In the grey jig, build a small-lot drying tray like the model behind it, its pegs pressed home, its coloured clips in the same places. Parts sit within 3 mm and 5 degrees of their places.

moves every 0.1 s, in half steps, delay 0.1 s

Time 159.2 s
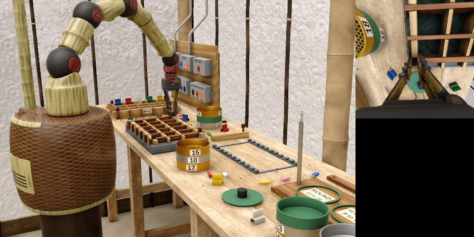C514 R489633799500600500407500462015e442496733

R498502494500500500513
hold
hold
hold
hold
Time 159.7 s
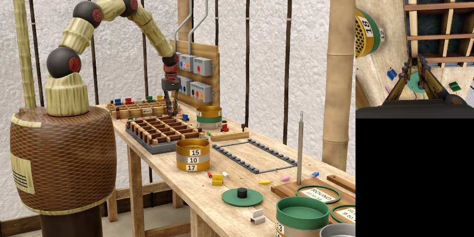C514 R489633799500600500407500462016e442495733

R500498496
hold
hold
R498492496
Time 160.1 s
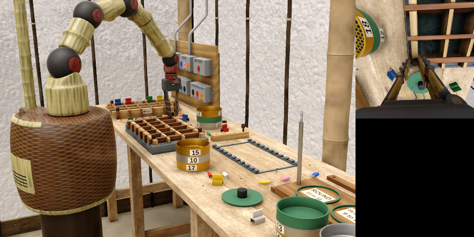C514 R489634799500600500407500462028e442495733

R500466494
R508436490500500500505
R543418470500502500500
R578428443
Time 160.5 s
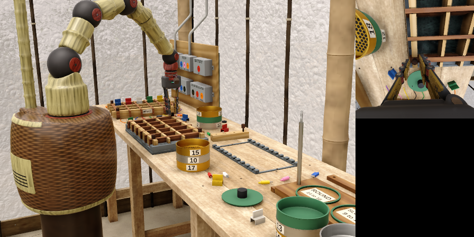C514 R489628799500600500407500462029e441492731

R607456425500504500500
R616478419500504500500
R618492419500506500500
R618494419500506500500
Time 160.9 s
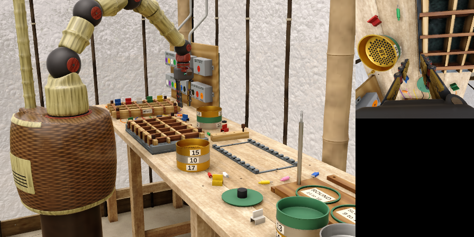C514 R508619786500600500407500464034e449488722

R616496417498506498500
R618496417498506498500
R618498419500506498500
R616502417500506498500
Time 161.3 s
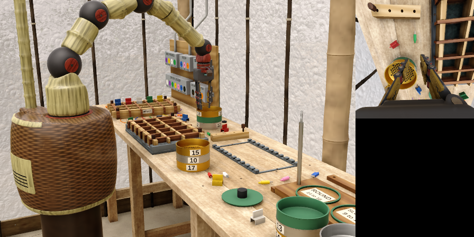C514 R531618770499600500405499468033e461492715

R618502419500506498500
R616504419500506498500
R613506421500506498500
R605510424
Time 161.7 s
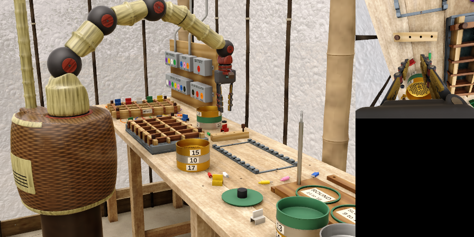C514 R558620752499600501404499473033e477504705

R581522441498504498500
R552532462
R521524485
hold
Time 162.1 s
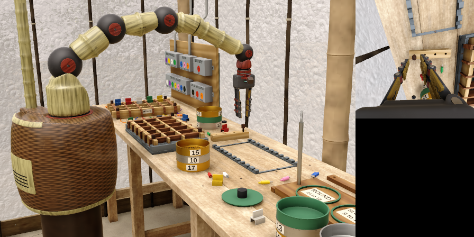C514 R573624742499600500403499475033e485513701

R494494502
hold
hold
hold
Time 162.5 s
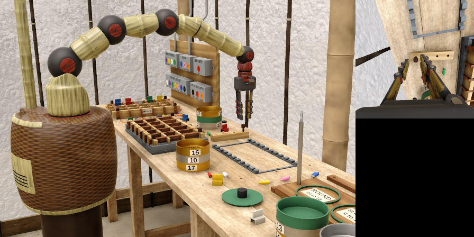C514 R574625741500600500403500475034e485514701

hold
R496498504
hold
hold
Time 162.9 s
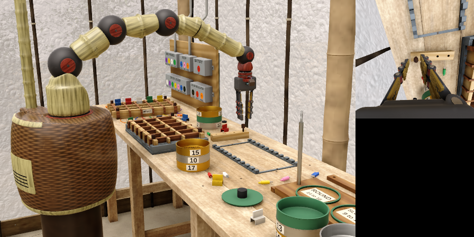C514 R574626742500600500403500475033e485515702

hold
R492508504
R488522509
R486536509
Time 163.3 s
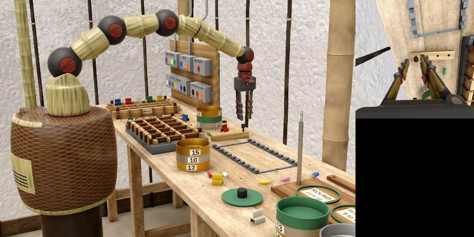C514 R574627742500600500403500475033e485516702

R492536506500500500476
R494528502
R496518500
R496508498
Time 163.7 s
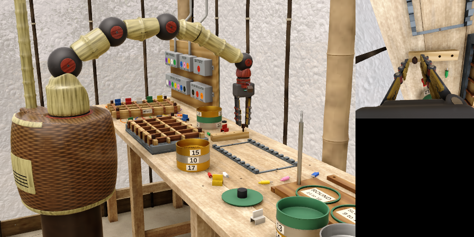C514 R573634744499600500403499475031e486519703

R496502498
hold
hold
hold
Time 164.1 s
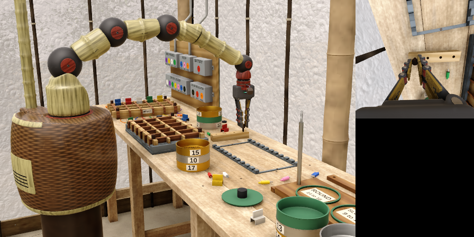C514 R572635743500600500403500475016e486520703

hold
hold
R496494500
hold
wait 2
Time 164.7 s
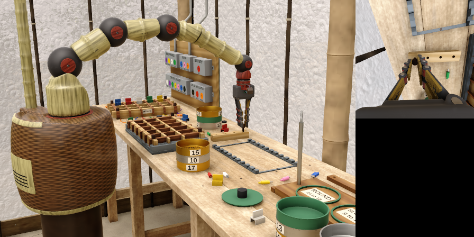C514 R572635744500600500403500475015e486520703

R494462498
R494424500
R492382502
R478374503500502500500
R443392514500510500500
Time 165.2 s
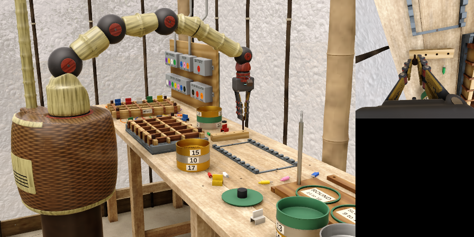C514 R572620744500600500403500475015e481507702

R405424524500518500500
R377462531500526502500
R368482534500532502500
R366498534500538502500
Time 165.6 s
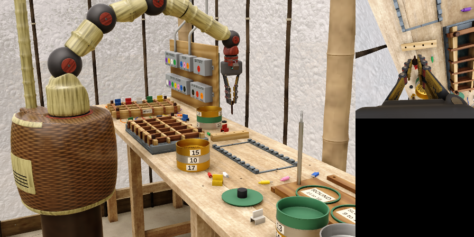C514 R553607748501600501401501489015e467488703

R368498534500542502500
R366498534500544502500
R366496534500546502500
R364496534502548502500
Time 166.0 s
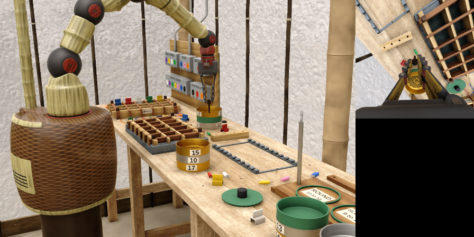C514 R530607754501600500401501514015e456479704

R366496532502550502500
R366498532502550504500
R368498532500550504500
R368498534500548502500
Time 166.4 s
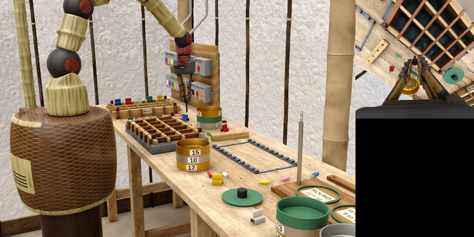C514 R500607762501600500413501550015e438469706

R368498532502548502500
R368498532502546502500
R368496532502544502500
R368496532502542502500
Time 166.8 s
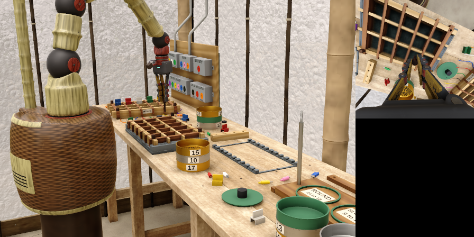C514 R473607769501600500434501575015e425465708

R370496532502538502500
R370500532502534504500
R379506531500528504500
R407518524500520504500
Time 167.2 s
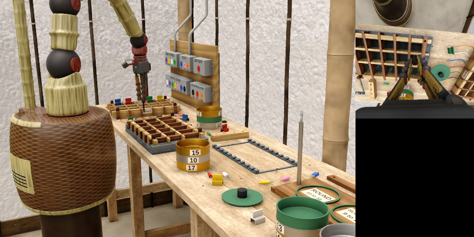C514 R450607775502600500454501589015e416463709

R441528514502512502500
R476524505
R494508500
hold
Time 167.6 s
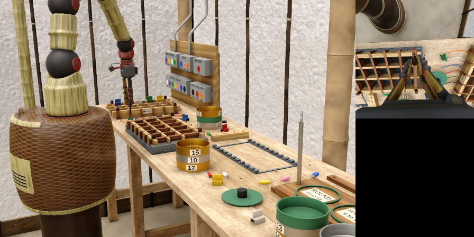C514 R436612779501600500463501593015e411464713

hold
hold
hold
hold
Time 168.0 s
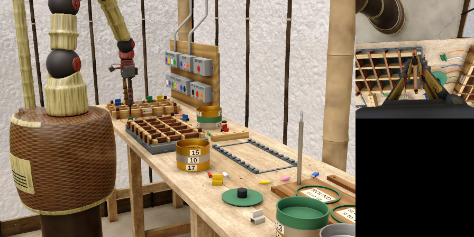C514 R436612779500600500463500593015e411464713

R504498496
R504498496
hold
hold
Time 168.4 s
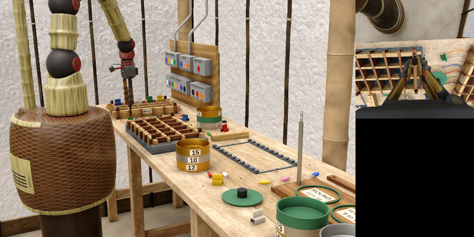C514 R437612779500600500463500593015e411464713

hold
R500512496
R502526496
R502534496498500502500
R502524498
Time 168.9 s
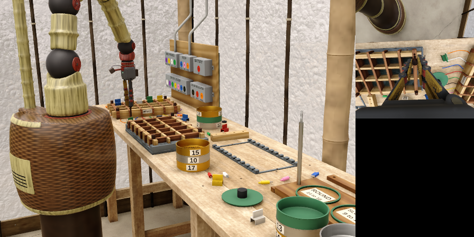C514 R437616778500600500463500593015e412467716

R500516496
R498512496
R498512496
R500512498
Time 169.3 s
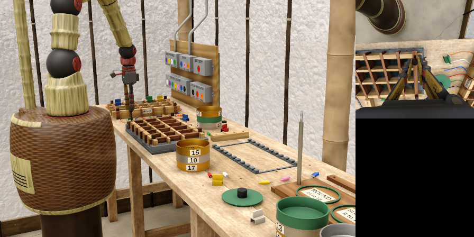C514 R437620778500600499463501593015e413469718

hold
R500502498
hold
hold
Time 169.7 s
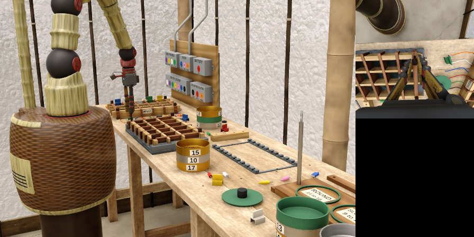C514 R437622778500600499463501593015e414470718

hold
hold
hold
R500496496
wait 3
R500514496
R500532496
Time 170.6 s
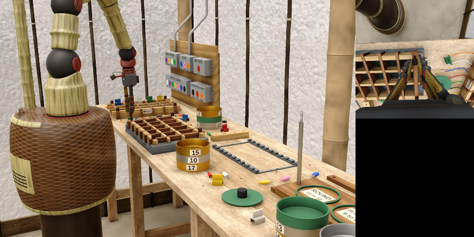C514 R437622778500600499463501593015e413470718

R500540496
R500532498
R498526496
R498528494
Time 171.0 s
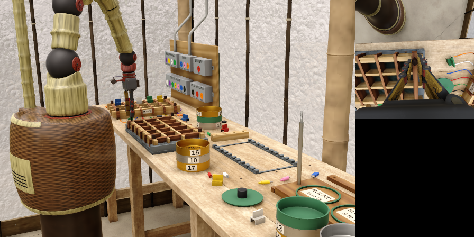C514 R437629778500600499463500593015e415474722

R498518496
hold
hold
hold
R500512496
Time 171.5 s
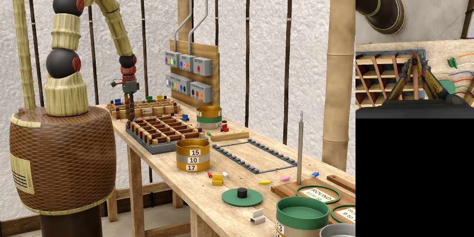C514 R437631778500600499463501593015e415475723

R500518496
R500522496
R500520496
R498518496
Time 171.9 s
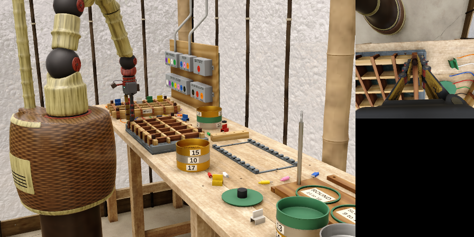C514 R437632778500600499463501593015e416476724

hold
R498512496500500500504
hold
hold
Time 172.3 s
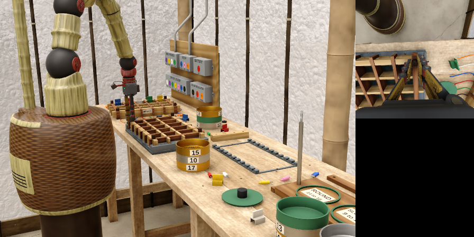C514 R437634778500600499463501593015e416477725

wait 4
R500506496
R500502496
hold
hold
R498502496500500500511
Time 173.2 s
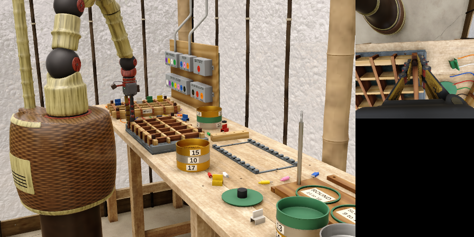C514 R437634778500600499463501593016e416477724

hold
hold
hold
hold
hold
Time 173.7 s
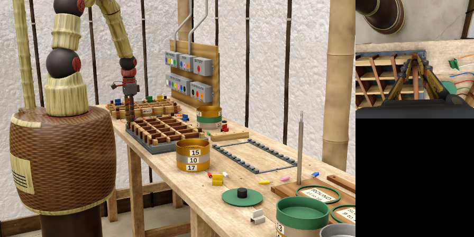C514 R437634778500600499463501593024e416477724

hold
hold
R500494496
R500482494
R498456498
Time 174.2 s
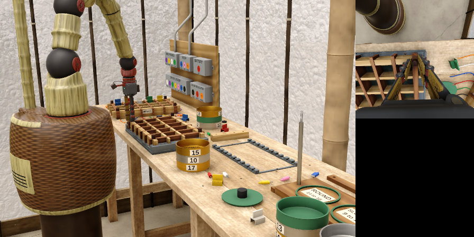C514 R437633778500600499463501593027e416476724

R498426500
R498426500
R500456498
R500488498500500500500
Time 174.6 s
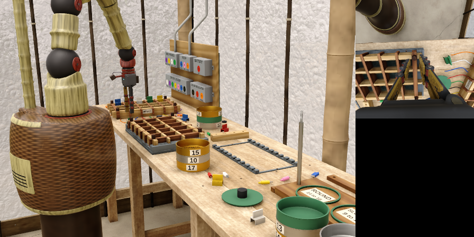C514 R437621778500600500463500593027e413470718

hold
R500498498500500500473
hold
hold
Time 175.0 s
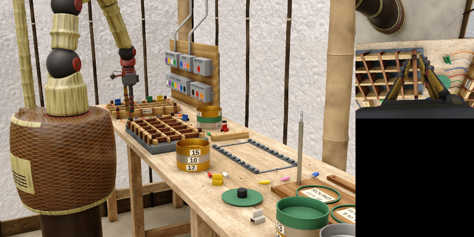C514 R437621779500600499463501593027e413469718

hold
hold
hold
hold
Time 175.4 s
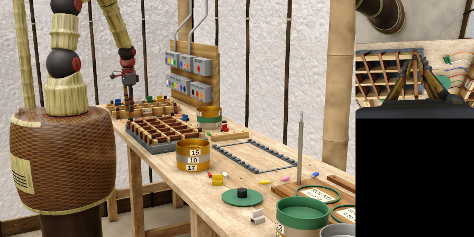C514 R437621778500600499463501593016e413469718

hold
hold
hold
hold
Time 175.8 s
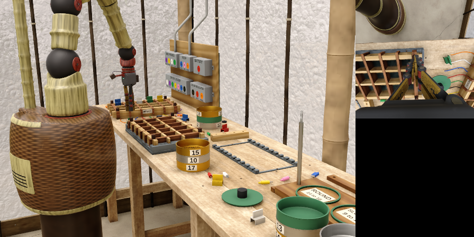C514 R437621778500600499463501593000e413469718

hold
R500506498
R500514498
R500522498
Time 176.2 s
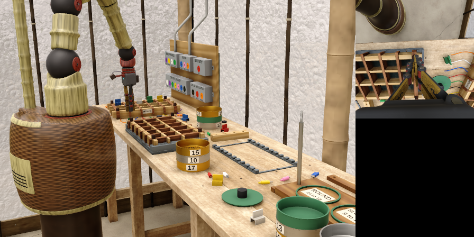C514 R437622779500600499463500593000e413469718

R500522498
R500522496
R500520496
R500520496
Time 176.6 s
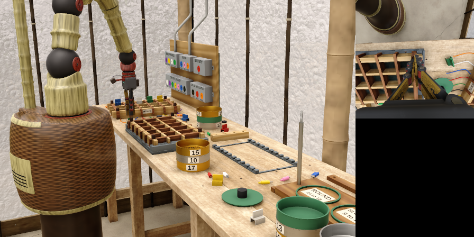C514 R437627779500600499463501593000e414472721

R500520498
R500514498
R500512498
R500520498
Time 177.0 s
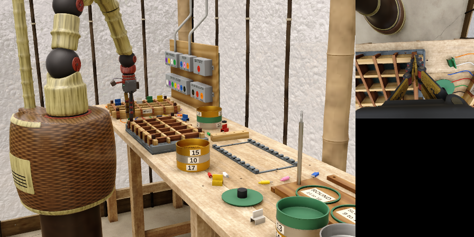C514 R437630778500600499463500593000e415474723

R500526498
R500528498
hold
hold
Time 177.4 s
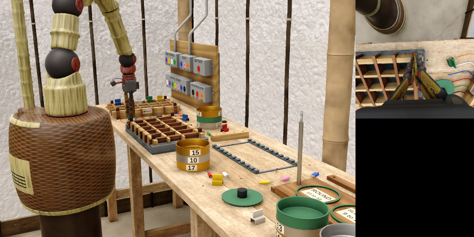C514 R437630779500600499463501593000e415475724

R500492500
R498460510502496500518
R492440550502486500500
R484438589502474500500
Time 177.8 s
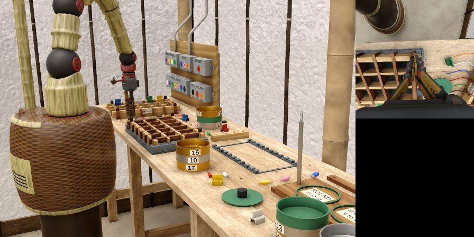C514 R437626781500600499461501592000e415474722

R479462619500462500500
R478488631500454500500
R481516627500456500500
R483536613502464500500
